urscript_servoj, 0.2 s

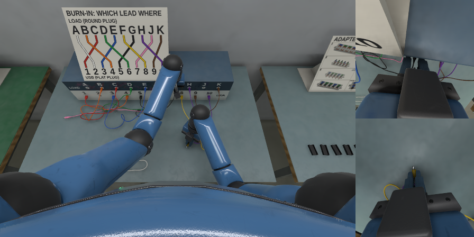R joints -21 1 102 11 -110 -121, 378 -59 16, -19 13 -97, 57 82 0, 9. L joints -22 31 79 -5 -97 21, 624 17 125, 23 -1 -97, 0 -100 1, 21. Torso joints 696. Base. Head 0 62. Camera 95 0 803, 47 0 -88, 0 -100 0
servoj([-0.3607, 0.0218, 1.7755, 0.1997, -1.9210, -2.1140]) # right
rq_move(232) # right
servoj([-0.3801, 0.5419, 1.3796, -0.0797, -1.7007, 0.3621]) # left
rq_move(198) # left
set_torso([0.696])
set_base([0.000, 0.000, 0.0000])
set_head([0.0008, 1.0815])

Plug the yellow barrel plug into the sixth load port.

servoj([-0.3697, 0.0051, 1.8693, 0.1967, -1.9293, -2.0862]) # right
rq_move(254) # right
servoj([-0.3815, 0.4994, 1.5053, -0.0800, -1.7919, 0.3654]) # left
set_head([-0.0009, 1.0814])
